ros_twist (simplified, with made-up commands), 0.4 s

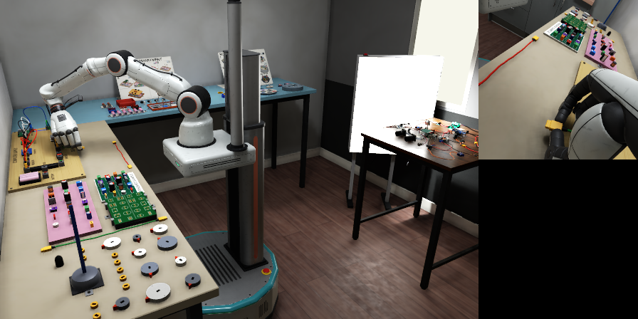R 518 -338 869, -17 3 -98, -1 100 3, 1, tips 25 51 154, 27 81 156, 9 64 89, -14 61 80, -31 59 72. Base. Camera 606 1499 1516, -41 -82 -39, -89 45 -2

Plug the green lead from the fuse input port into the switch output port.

twist: {linear: {x: 0.022, y: 0.003, z: 0.108}, angular: {x: 0.06, y: -0.52, z: 0.00}}
gripper: {position: 0.000}
thumb: {thumb_x: 0.000, thumb_y: 0.000, thumb_z: 0.000}
index: {index_x: 0.000, index_y: 0.000, index_z: 0.000}
middle: {middle_x: 0.000, middle_y: 0.000, middle_z: 0.000}
ring: {ring_x: 0.000, ring_y: 0.000, ring_z: 0.000}
little: {little_x: 0.000, little_y: 0.000, little_z: 0.000}
cmd_vel: {linear: {x: 0.000, y: 0.000}, angular: {z: 0.000}}
